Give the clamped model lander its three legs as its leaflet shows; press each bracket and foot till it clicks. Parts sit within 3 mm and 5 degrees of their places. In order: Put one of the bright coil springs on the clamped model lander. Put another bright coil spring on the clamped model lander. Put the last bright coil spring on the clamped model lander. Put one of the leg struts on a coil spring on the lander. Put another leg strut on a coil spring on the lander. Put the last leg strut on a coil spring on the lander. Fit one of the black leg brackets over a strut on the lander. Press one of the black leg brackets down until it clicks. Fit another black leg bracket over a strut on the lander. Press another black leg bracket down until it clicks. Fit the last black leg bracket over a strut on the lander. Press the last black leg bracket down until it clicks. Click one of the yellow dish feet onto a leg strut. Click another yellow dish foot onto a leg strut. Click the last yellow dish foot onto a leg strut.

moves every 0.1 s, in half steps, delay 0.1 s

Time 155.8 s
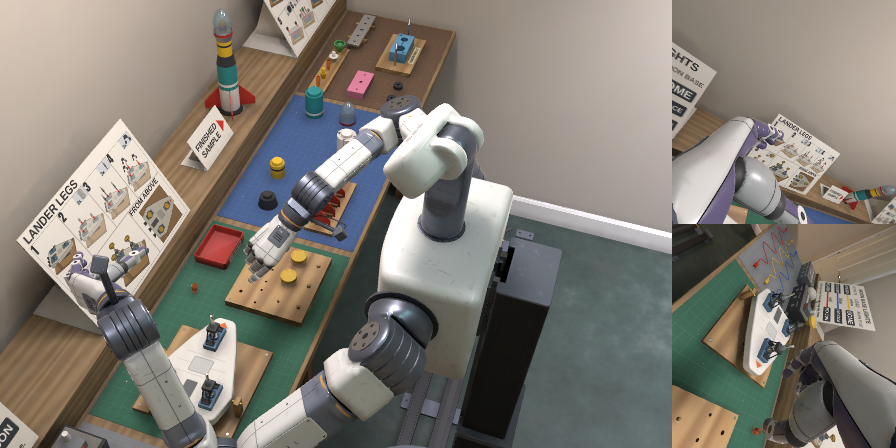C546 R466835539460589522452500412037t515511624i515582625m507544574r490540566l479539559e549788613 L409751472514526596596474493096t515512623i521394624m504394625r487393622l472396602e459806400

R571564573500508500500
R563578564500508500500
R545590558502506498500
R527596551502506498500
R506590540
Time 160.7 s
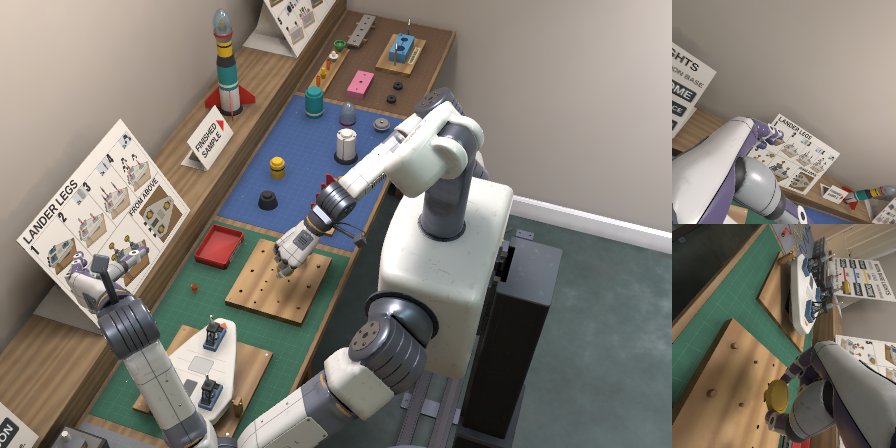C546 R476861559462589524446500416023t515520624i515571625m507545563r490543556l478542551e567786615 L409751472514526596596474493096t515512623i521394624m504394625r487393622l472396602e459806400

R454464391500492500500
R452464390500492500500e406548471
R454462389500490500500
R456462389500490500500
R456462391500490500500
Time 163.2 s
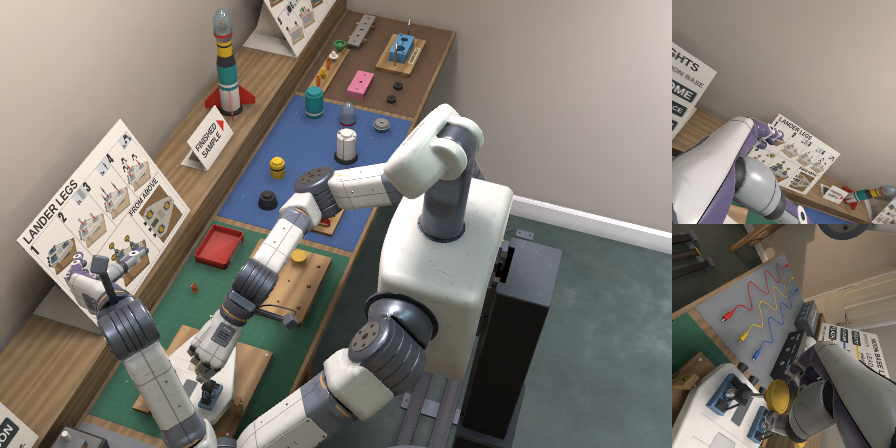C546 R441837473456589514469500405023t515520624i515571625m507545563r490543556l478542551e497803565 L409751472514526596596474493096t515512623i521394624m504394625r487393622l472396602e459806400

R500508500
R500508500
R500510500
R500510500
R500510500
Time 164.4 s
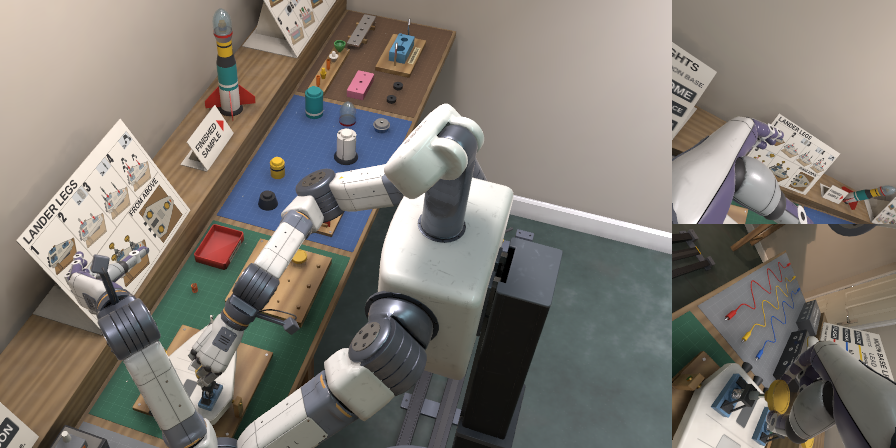C546 R441840473456589514469500405023t514520624i514571625m507545563r490543556l478542551e498805565 L409751472514526596596474493096t515512623i521394624m504394625r487393622l472396602e459806400

R498510502t505538486i507463484
R498514502t505539485i506461483m500500499
R498520502
R497524503t507539485
R495526503
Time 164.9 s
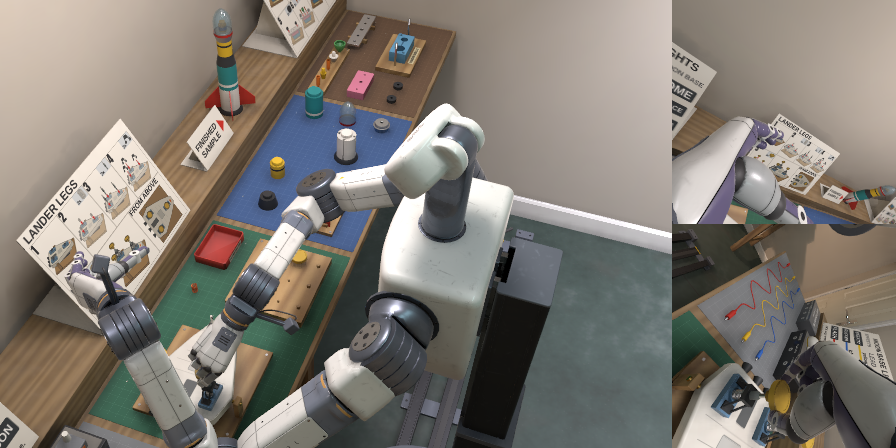C546 R441841473456589514469499405021t512522624i515571625m507545563r490543556l478542551e499806565 L410751472514526596596474493096t515512623i521394624m504394625r487393622l472396602e459806400

R495528503
R495528503
R497526503
R497518503
R498508502
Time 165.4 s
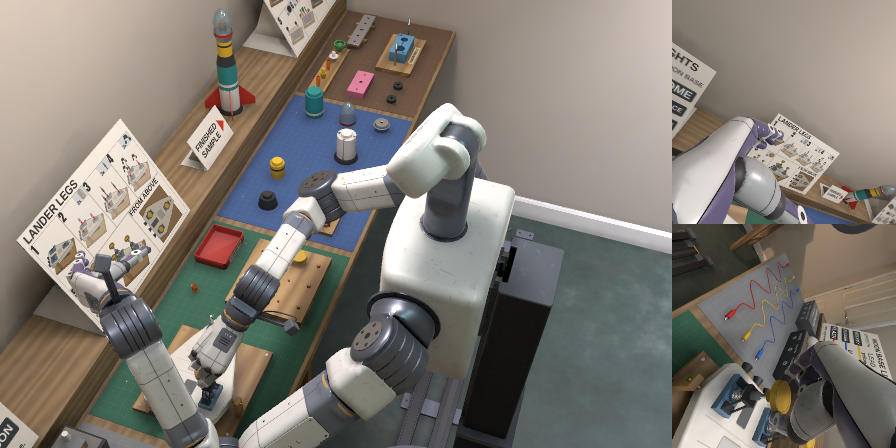C546 R440841473455588514469499405021t510522624i515570625m507545563r490543556l478542551e499806565 L410751472513526596596474493096t515512623i521394624m504394625r487393622l472396602e459806400

R498502502
R500498502
R500494502
R500490502
R500490500t504539485i506462483
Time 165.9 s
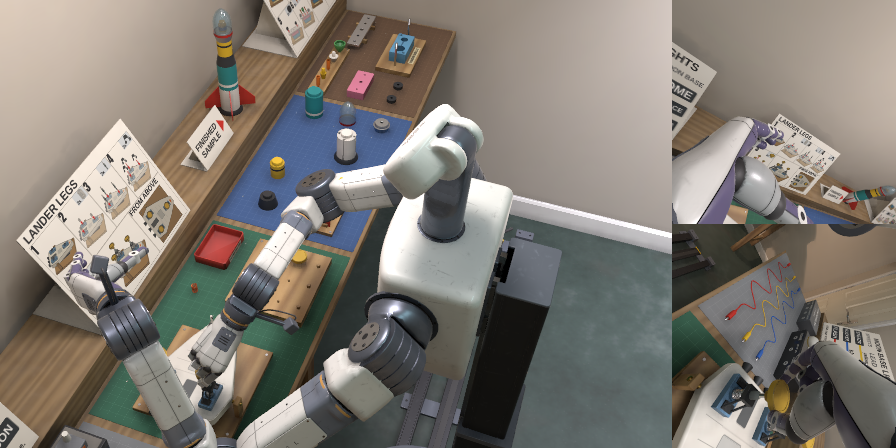C546 R441841473456589514469500405021t513521624i515570625m507545563r490543556l478542551e498805565 L409751472514526596596474493096t515512623i521394624m504394625r487393622l472396602e459806400

R500494500
R500494500
hold
R502494500500500500500
Rt501521495i503479494
Rt499500500i500499500
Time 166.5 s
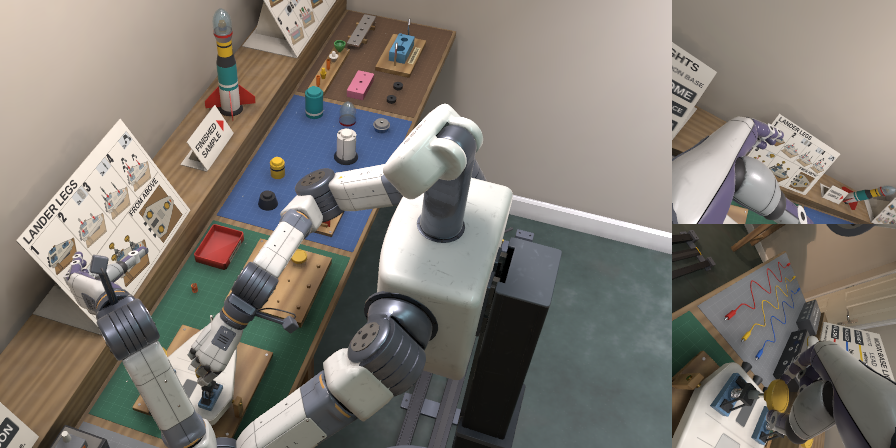C546 R441840473457589514469500405022t514521624i515570625m507545563r490543556l478542551e498805565 L409751472514526596596474493096t515512623i521394624m504394625r487393622l472396602e459806400

Rt500498500i500502500
Rt500496500i500504500
Rt500491500i500510500m500499503r500499502l500499501
R500502500t500490500i499512500m500499507r500499504l500500503
Rt500494500i499507500m500498507l500499504
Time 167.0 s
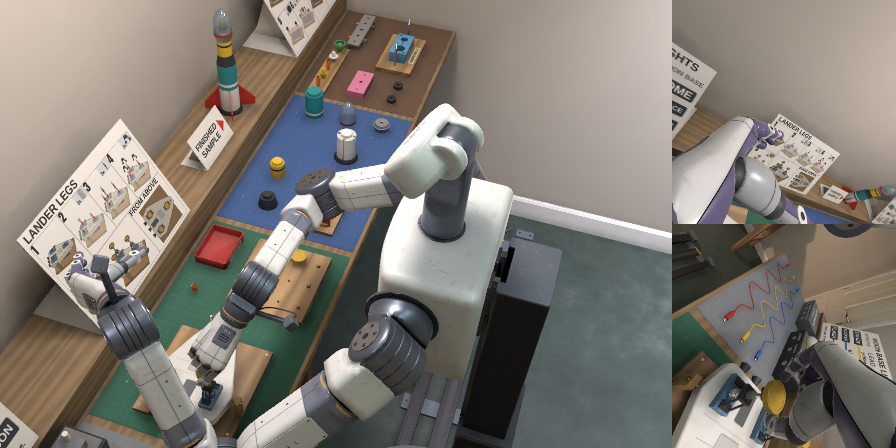C546 R441839473456589514469500405032t514514624i516578626m507544564r490542557l478541552e498805565 L409751472514526596596474493096t515512623i521394624m504394625r487393622l472396602e459806400

Rt501499500m500499507r500499507
R505484503m499500505r500499505l501498504
R512456510500502500500r500499505
R524446534500504500500t500501500m500501502l501499503
R537468568500508500500
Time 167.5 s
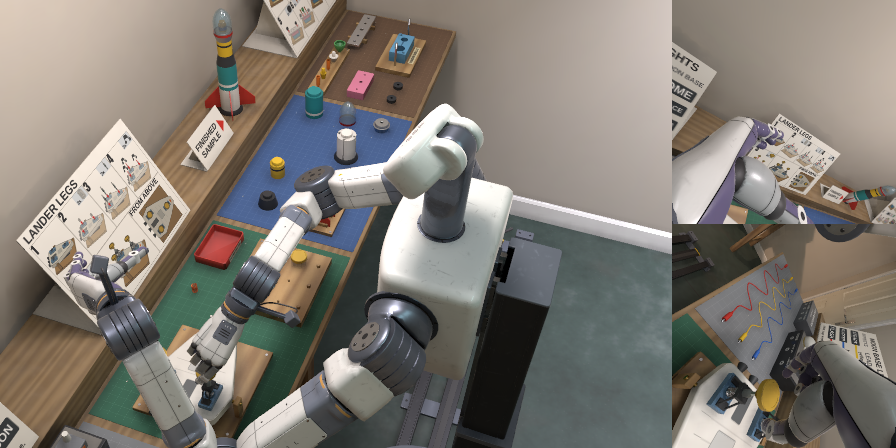C546 R442834474456589514468500405037t515511624i515583626m506543573r490540565l478539558e498803566 L409751472514526596596474493096t515512623i521394624m504394625r487393622l472396602e459806400

R545492597500510500500l500500502
R550504608500512500500
R550504608500512498500e571494591
R549504606500514498500e576488588
R549504606500514498500
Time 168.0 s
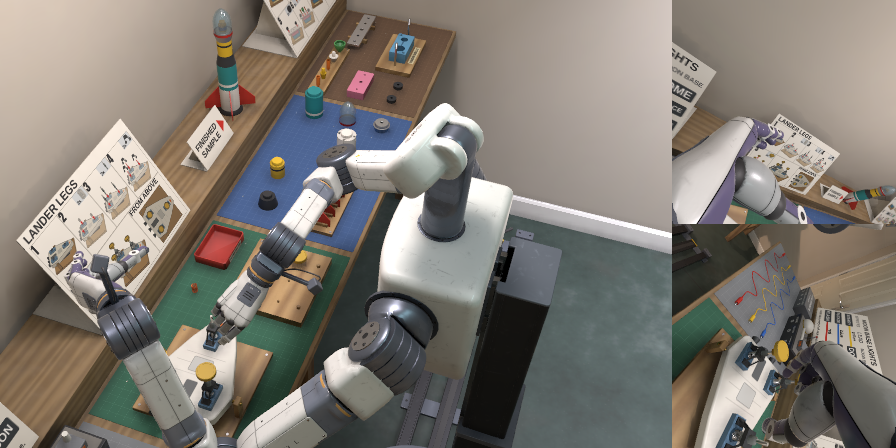C546 R453832497458589518460499408037t515511624i515583626m507544574r490540566l478539560e509803584 L409751472514526596596474493096t515512623i521394624m504394625r487393622l472396602e459806400

R552504608502516500500
R552502608502516500500
R550500608502518500500
R550502608500518498500
R549504606500518500500
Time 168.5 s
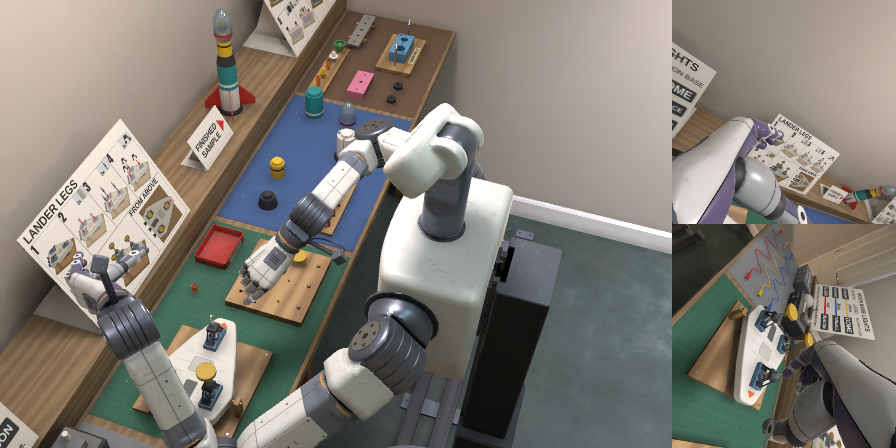C546 R465832523461589523448500414037t515511624i515583626m507544574r490540566l478539560e531798603 L409751472514526596596474493096t515512623i521394624m504394625r487393622l472396602e459806400

R551508606500516500500
R551512606502516500500
R549518606502516498500
R549528604500518498500
R548540600500516500500
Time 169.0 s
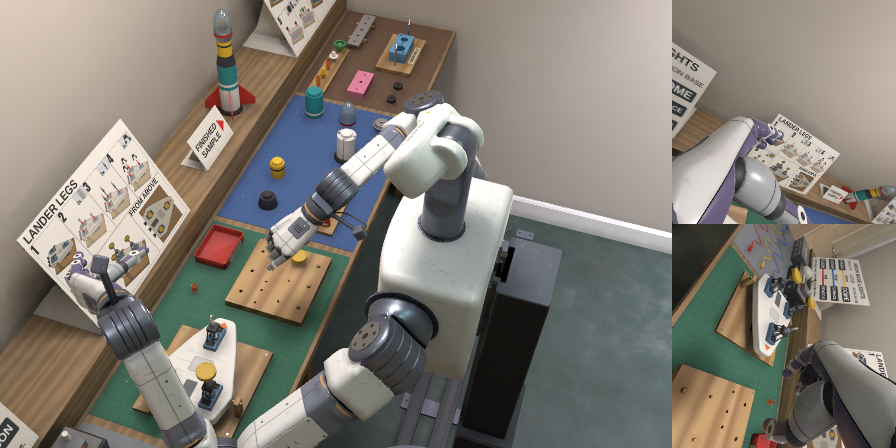C546 R477835548465589529437500422037t515511624i515583626m507544574r490540566l478539560e559788614 L409751472514526596596474493096t515512623i521394624m504394625r487393622l472396602e459806400

R547552594500516500500
R543566587500514500500
R537578580500514500500
R527586570500510500500
R515590562500510500500
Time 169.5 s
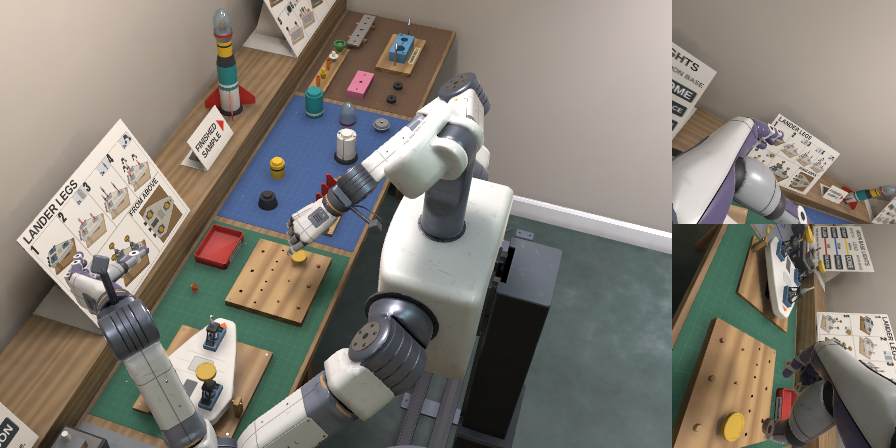C546 R487849569468589532428499430037t515511624i515583626m507544574r490540566l478539560e580776616 L409751472514526596596474493096t515512623i521394624m504394625r487393622l472396602e459806400

R500584549
R487574535502504500500
R484554522502502500500
R490530510
hold
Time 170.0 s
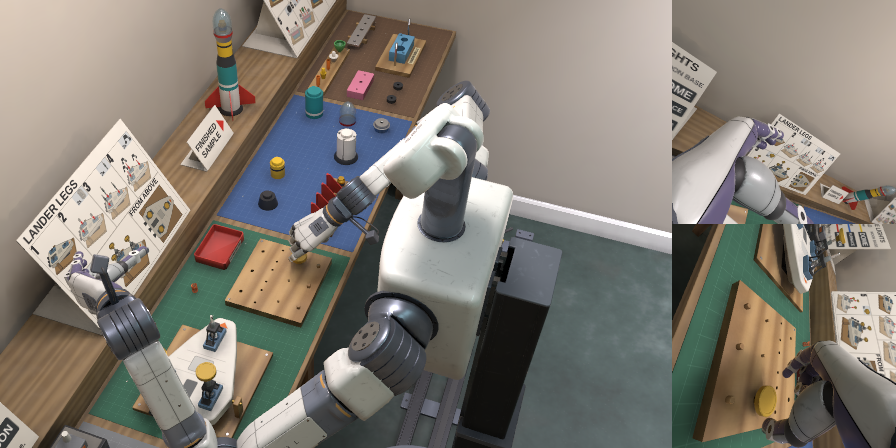C546 R486867578470589534426500433037t515511624i515583626m507544574r490540566l478539560e580781615 L409751472514526596596474493096t515512623i521394624m504394625r487393622l472396602e459806400

hold
hold
hold
R495510505
R492522510e488506501
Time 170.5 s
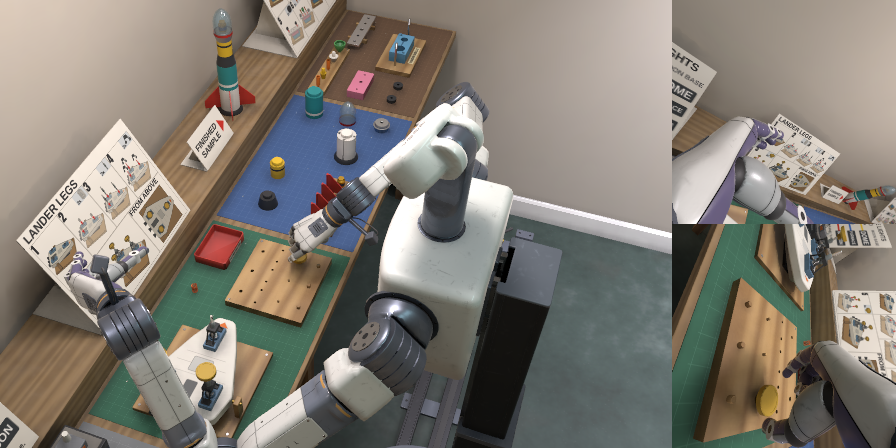C546 R486867579470589534425500433037t515511624i515583626m507544574r490540566l478539560e579782615 L409751472514526596596474493096t515512623i521394624m504394625r487393622l472396602e459806400

R490528510
R490526510
R492522510
R493518508
hold
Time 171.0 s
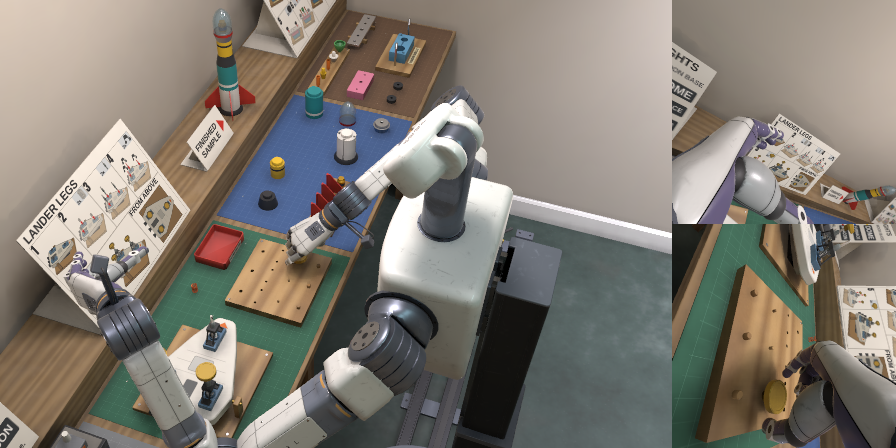C546 R484873581470589534425500433037t515511624i515583626m507544574r490540566l478539560e577785614 L409751472514526596596474493096t515512623i521394624m504394625r487393622l472396602e459806400

hold
hold
Rt500505500i500495500
hold
Ri500495500
Rt500504500i500495500
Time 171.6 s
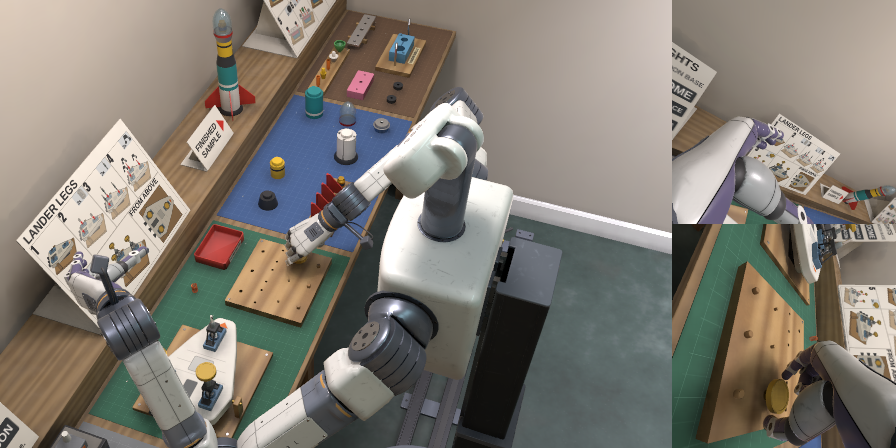C546 R484874581470589534425500433031t515515624i515578626m507544574r490540566l478539560e576785614 L409751472514526596596474493096t515512623i521394624m504394625r487393622l472396602e459806400

Ri500494500
Rt500504500i500494500
Rt500504500i500494500
Rt500504500i500497500
Rt500504499i501494499l501500499
Rt501510498i502489497m500500497r500500497l501500497
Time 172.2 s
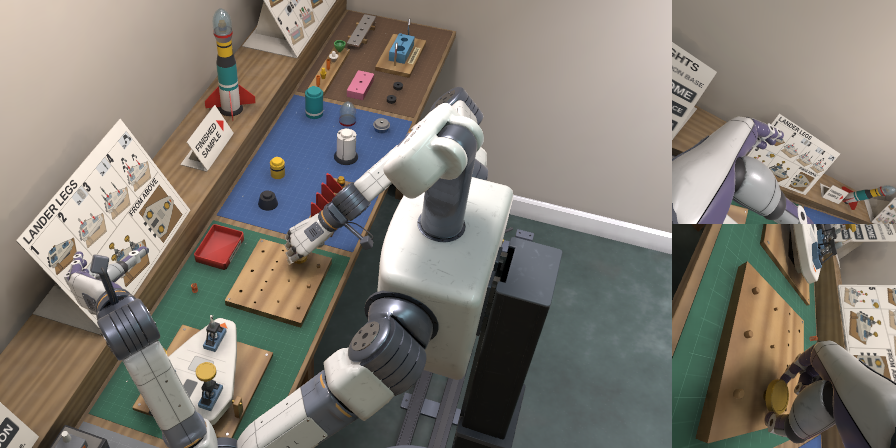C546 R484874581470589534425500433024t515519625i515572626m507544574r490540566l478539560e576785614 L409751472514526596596474493096t515512623i521394624m504394625r487393622l472396602e459806400

Rt501514497i502484496
R500494500m500500497r500500497
R500486500t501515498m500500497r500500497l501500497
R500476500m500500497
R502470500m500500497r500500497
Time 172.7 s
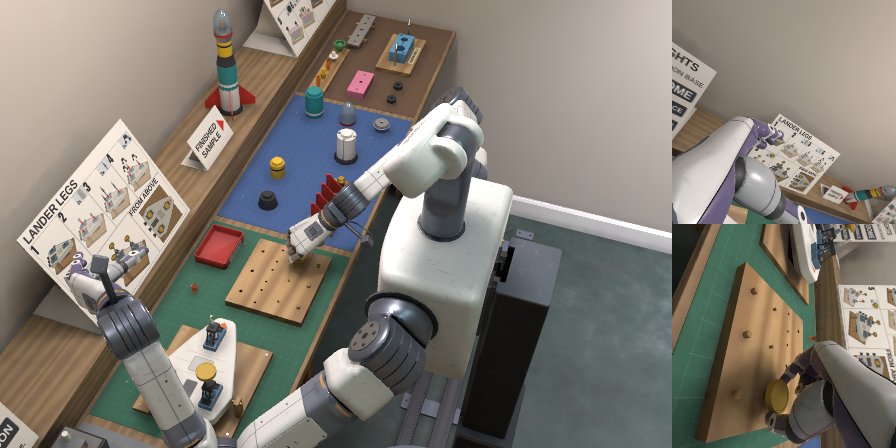C546 R484873581470589534425500433023t515520624i515571625m507544570r490540562l479539556e576785614 L409751472514526596596474493096t515512623i521394624m504394625r487393622l472396602e459806400

R502468500t501515497m500500497r500501497l500500498
R500470500
R500480500m500500497r500501497l500501498
hold
Rm500500497r500501498
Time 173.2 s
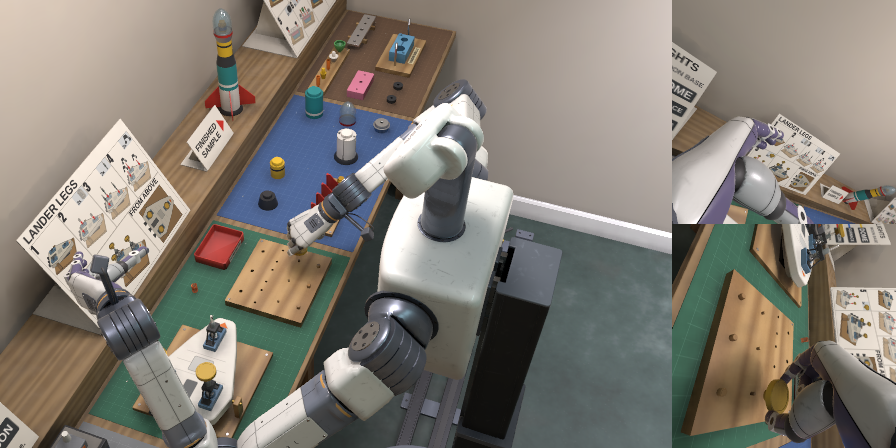C546 R484866581470589534425500433023t515520625i515571625m507544566r490541558l479540553e578781615 L409751472514526596596474493096t515512623i521394624m504394625r487393622l472396602e459806400

Rm500501498l500501499
hold
R492488490
R480466472500498500500r500501499l500501499
R464452444498496500500
R451452423500494500500
